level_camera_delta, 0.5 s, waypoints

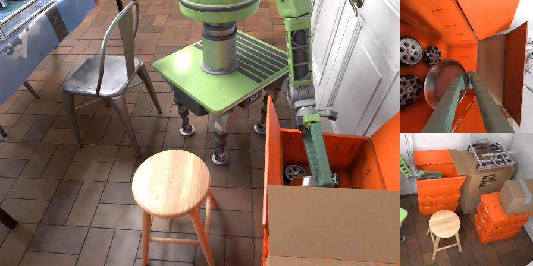R 332 739 478, 4 33 -94, 12 -94 -32, 4. Camera 1318, -4 72 69, 100 5 0

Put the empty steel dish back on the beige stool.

R490432489515513487496
